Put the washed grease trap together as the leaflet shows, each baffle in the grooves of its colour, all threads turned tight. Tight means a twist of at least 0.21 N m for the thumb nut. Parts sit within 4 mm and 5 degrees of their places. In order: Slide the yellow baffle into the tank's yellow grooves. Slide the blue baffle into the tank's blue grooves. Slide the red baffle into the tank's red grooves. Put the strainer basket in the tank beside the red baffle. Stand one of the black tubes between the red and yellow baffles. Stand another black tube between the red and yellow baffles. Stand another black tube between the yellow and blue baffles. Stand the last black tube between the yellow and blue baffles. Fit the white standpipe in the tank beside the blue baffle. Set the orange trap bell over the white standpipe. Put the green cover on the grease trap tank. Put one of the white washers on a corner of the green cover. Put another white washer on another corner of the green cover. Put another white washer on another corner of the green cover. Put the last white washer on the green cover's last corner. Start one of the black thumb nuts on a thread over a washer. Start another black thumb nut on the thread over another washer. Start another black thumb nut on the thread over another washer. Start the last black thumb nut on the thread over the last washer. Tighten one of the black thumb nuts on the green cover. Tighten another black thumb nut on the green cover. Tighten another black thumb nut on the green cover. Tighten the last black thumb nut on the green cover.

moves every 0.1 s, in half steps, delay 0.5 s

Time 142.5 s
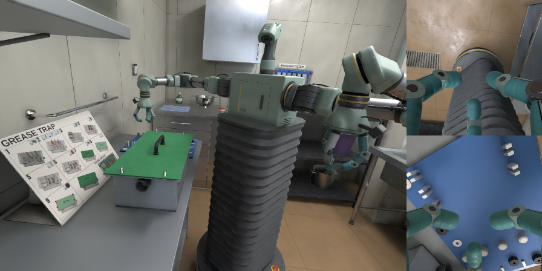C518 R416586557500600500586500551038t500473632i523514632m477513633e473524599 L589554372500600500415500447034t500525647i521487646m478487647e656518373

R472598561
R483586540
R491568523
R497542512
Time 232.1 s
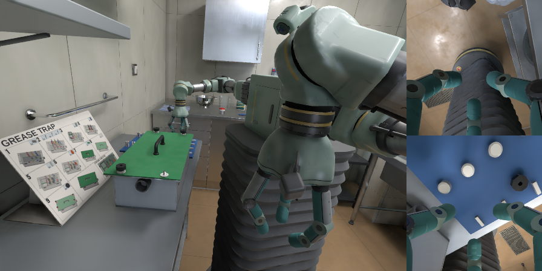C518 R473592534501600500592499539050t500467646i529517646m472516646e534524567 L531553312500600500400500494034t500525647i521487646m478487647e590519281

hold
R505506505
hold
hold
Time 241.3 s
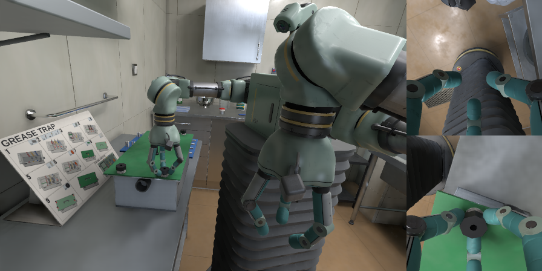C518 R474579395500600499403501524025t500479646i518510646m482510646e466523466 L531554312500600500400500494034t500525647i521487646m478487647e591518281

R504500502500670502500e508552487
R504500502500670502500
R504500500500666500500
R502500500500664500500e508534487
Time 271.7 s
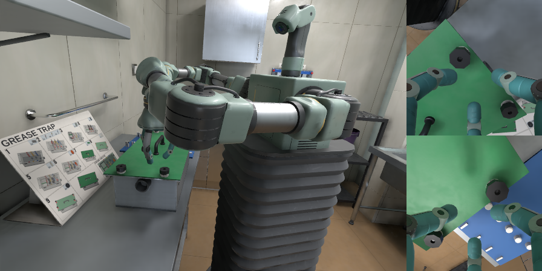C518 R454568502501600500464500593045t500469646i526515646m473516647e504510552 L467567395500600500490500401046t500531647i527484646m473484647e498520333

R490516499500440500500
R496508500 L504500499
hold
hold
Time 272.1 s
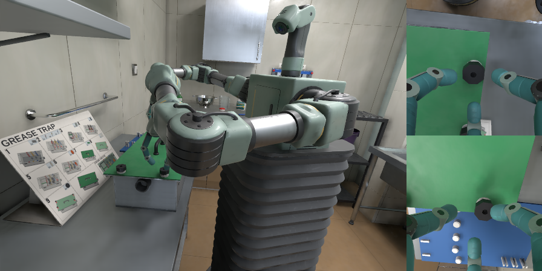C518 R448570503500600500408500538045t500469646i526515646m473516647e501508549 L473572395500600500558501418046t500531647i527484646m473484647e499531332

hold
L502498498
hold
hold
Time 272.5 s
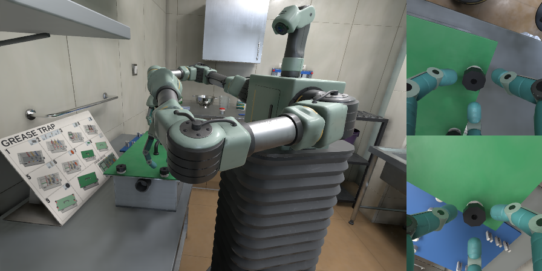C518 R445573503500600500400500497045t500469646i526515646m473516647e499509548 L474573395500600500569500427046t500531647i527484646m473484647e499533332

R504516499t500505500i497498501m504497500 L502516500t500494500i496502500m505503500
R504532499 L502534502
R504534499t500505500i496498500m504497500 L502536502t500494500i496502501m505503500
R502522498t500505500i495497500m505497500 Lt500494500i496503501m505503500
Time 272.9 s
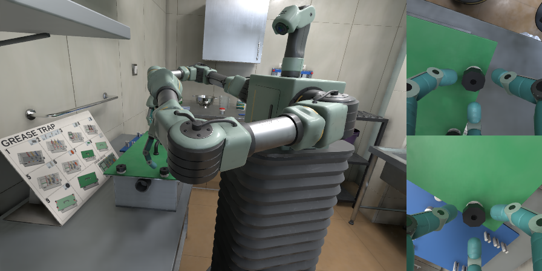C518 R445573503500600500400500496045t500469646i526515646m473516647e499509548 L474573395500600500569500427046t500531647i527484646m473484647e499534332

R502508498500504502500t500505500i495497500 L502508498500504500500t500494500i496503500m505503500
R502500498500510502500t500505500i495498500m505498500 L504500499500510500500t500494500i495504500m505503500
R502498498500530502500t500505500i495497500m505497500 L504498499500532500500t500500499i494503499m505503499
R502496498500556500500t500501499i498499499m501499499 L502498498500556500500t500498499i499501499m502501499
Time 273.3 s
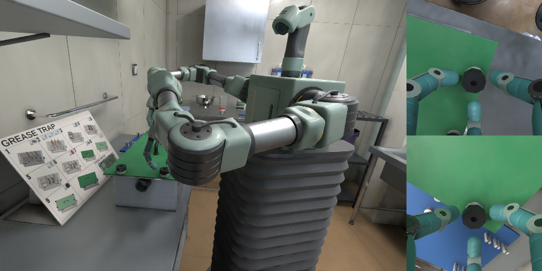C518 R445575503500600500400500496040t500473646i525514647m476514647e499509548 L474575395500600500569500427039t500527647i524486646m476486647e499535332

R502498498500596500500t500507497i489494495m510493495e495498495 L502498498500594500500t500490496i490506495m511506495
R502498498500628500500t500515492i480489488m519488488 L502498498500628500500t500482492i482512489m521511488
R502496498502652500500t500520490i474486484m525485484 L502498498502652500500t500477489i475516484m527514483
R502496498502662500500i475487484m524485485 L502498498502662500500m525515484
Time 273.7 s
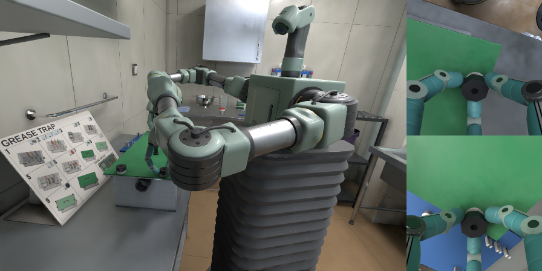C518 R445578503500600500400500497029t500478647i520511647m480511647e499511548 L474578395500600500568500426028t500522647i520489647m481489647e500537332

R504496499500668500500i475488485 L504496499500666500500
R504494499500670500500 L502496498500668500500
R504496499500670500500 L502496498500670500500e498456500
R504494499500670500500 L502496498500670500500
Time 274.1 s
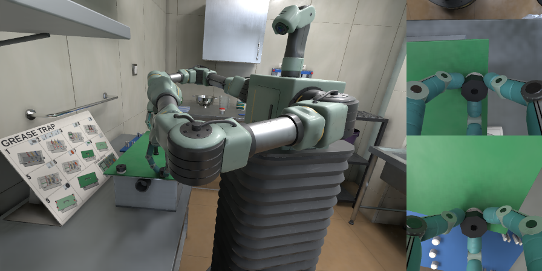C518 R445579503500600500407500536025t500480646i518509646m482511646e498511548 L474578395500600500534500406025t500521647i518489646m483490647e500533331

R504496499500670500500 L502496498502670500500
R504496499500670500500 L502496498500670500500
R504494499500670500500 L502496498500670500500
R504496497500670500500i474489485m523484485 L502496498500668500500
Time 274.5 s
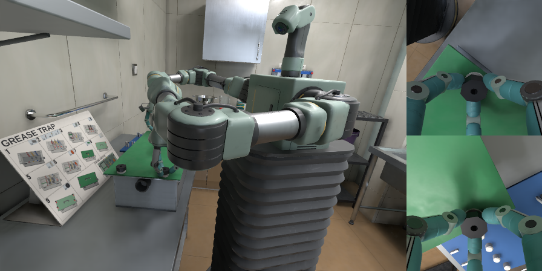C518 R444579503500600500466500594024t500481646i518509646m482511646e498513548 L474579395500600500451500413024t500520646i517489646m484489646e499526330

R504496497500670500500 L502496498500668500500
R504496497500670500500 L502496498500670500500i477517485m524517484
R504496497500668500500 L502498498500670500500
R504496497500668500500 L502496498500670500500e501472508
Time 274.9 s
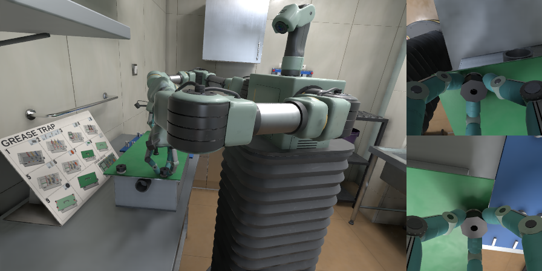C518 R444579503501600500551500586024t500481646i518509646m482511646e498515548 L474579395500600500402500483024t500519646i517489646m484489646e500519330

R502496496500670500500e495514495 L502496498500670500500
R502496496500670500500 L502498498500670500500
R502494496500670500500 L502496498500670498500
R502496496500670500500 L502498498500670498500
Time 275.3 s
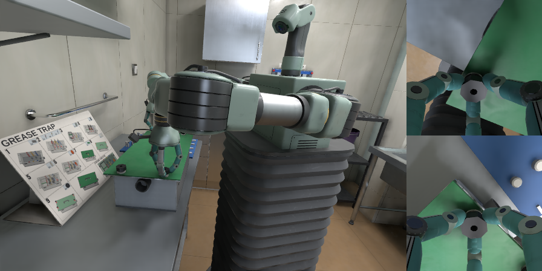C518 R445579503500600499599500515024t500481646i518509646m482511646e498518549 L474579395500600499424501565024t500519646i517488646m484489646e500512331

R500496496500670500500i474490485m523484485 L502498500500670500500
R500496496500670500500 L502496500502670500500i478518485
R500494496500670500500 L502496500502670500500
R500494496500670500500e493512495 L502496500500670500500
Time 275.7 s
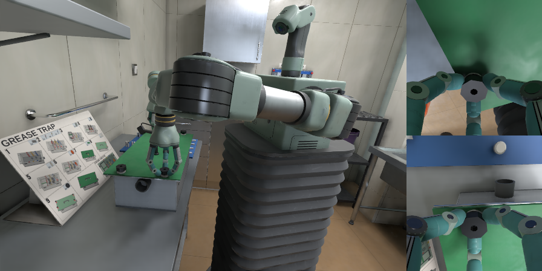C518 R445579503500600499574500433024t500481646i518509646m482511646e499520549 L474579395500600499502501600024t500519646i517489646m483490646e500507331

R500494498500668500500 L502498500500670500500
R500496498500660500500 L502498500500662500500
R500496498500620502500 L502496498500620500500
R500496498500574502500 L502496498500572500500
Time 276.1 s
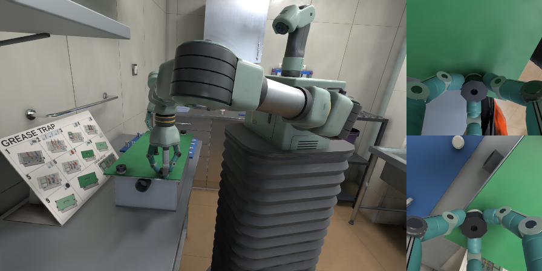C518 R445579503500600500495500400024t500481646i517510646m482510646e498523549 L474579395500600500579500562024t500520646i517489646m483490646e501503332

hold
hold
hold
R502494500500500500500
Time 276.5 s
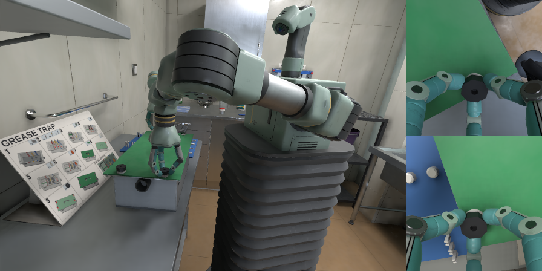C518 R445579503500600500420500440024t500480646i517510646m482510646e498525549 L474579395500600500598500479024t500520647i517489646m483490646e501499334

hold
hold
R502494500500496500500t500514493i481491490m518488489 Lt500484493i483513490m518513489
R502494500500492500500t500505498i493497497m507496497 L504498499500494500500t500494498i494505497m506505497
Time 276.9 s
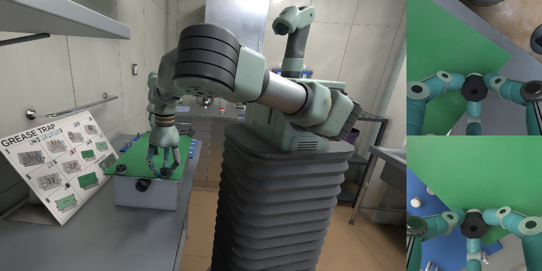C518 R445579502500600500405500468024t500480646i517510646m481510646e498526549 L474579395500600500587500450024t500520647i517489646m483490646e501498334

R502494500500474500500t500499500i501500500m499500500 L504498499500476500500t500501500i501500500m499500500
R502496500500452502500t500498500i502501500m498501500 L504498499500452500500t500502500i502499500m498499500
R502496500500416502500t500497500i502501500m498502500 L504498500500416500500t500503500i502498500m497499500
R502496498500384502500t500497500i503502500m497502500 L504498499500384500500t500504500i503498500m497499500
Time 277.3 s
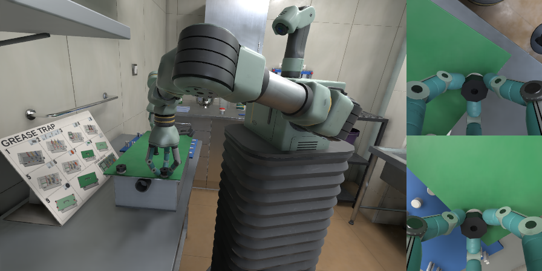C518 R445579502500600500405500469024t500481646i517510646m482510646e498526549 L474579395500600500586500450024t500520647i518490646m484490646e502498334

R502498498502360500500m498501500 L504498499500360502500t500505499i503498500m495498499
R502496498502348500500m499501500 L502498498500348502500t500503499m495499499
R502498498502342500500t500498500i502501500m499501500 L502498498500344502500m497499500
R502496498500342500500 L502498498500342500500
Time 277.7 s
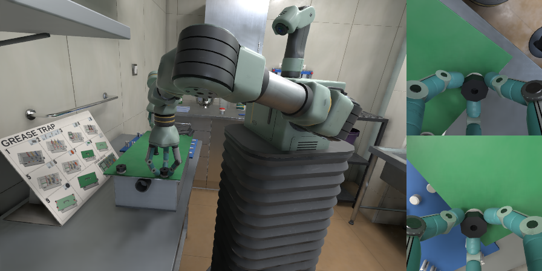C518 R445579503500600500409500460029t500478646i519511647m480510646e498526549 L474579395500600500591500458029t500522647i520489647m482488647e501498334

R504496499500342500500 L502496498500342500500e495532493
R502496498500342500500 L502498498500342500500m501500500
R504498499500340500500 L504498499500342502500
R502496498500340500500 L504498499500342502500
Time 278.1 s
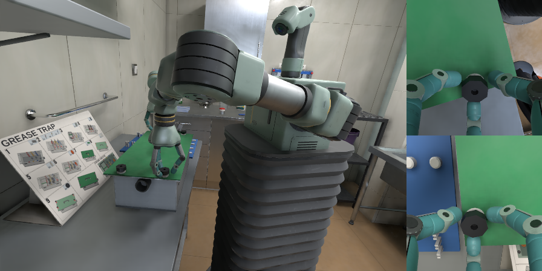C518 R445579503500600500451500413034t500475646i521513647m477512646e498524549 L474579395500600500598500521037t500527647i522487647m477487646e501500333

R502496498500340500500e493480493 L504498499500340502500
R502496498500342500500 L502498498500340500500
R504496499500342500500 L502498498500340500500
R504498499500342500500 L502498498500342500500
